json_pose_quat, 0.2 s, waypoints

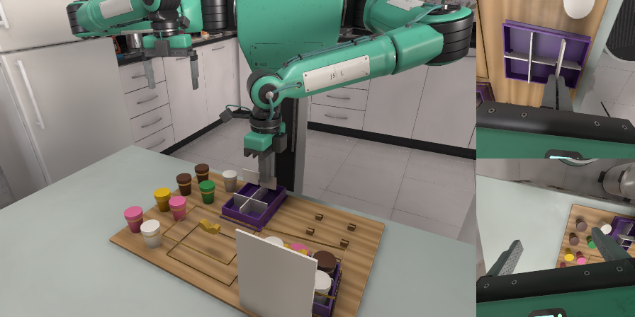R 435 -281 261, 1 0 -100, 0 100 0, 110. L 585 -21 86, 1 0 -100, -93 36 0, 1. Base. Camera 1206 45 469, -86 -18 -47, -18 98 -4
{"right": {"position": [0.435, -0.281, 0.261], "rotation": [0.004, 0.000, 1.000, 0.002], "gripper": 0.110}, "left": {"position": [0.585, -0.021, 0.086], "rotation": [0.003, -0.565, 0.825, 0.000], "gripper": 0.001}, "base": [0.000, 0.000, 0.000]}

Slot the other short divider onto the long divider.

{"left": {"position": [0.585, -0.021, 0.081], "gripper": 0.000}}
